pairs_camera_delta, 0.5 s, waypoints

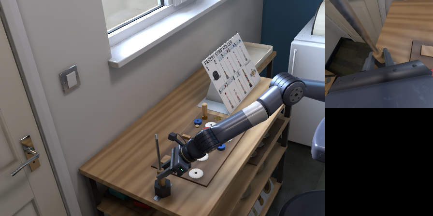R -6 241 1296, -71 57 42, 7 -54 84, 28. Base. Camera 984, -9 -85 -53

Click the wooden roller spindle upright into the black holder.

position x=+3 y=+24 z=+15 rotation rx=-0.1 ry=+0.2 rz=+0.5 grip=-27
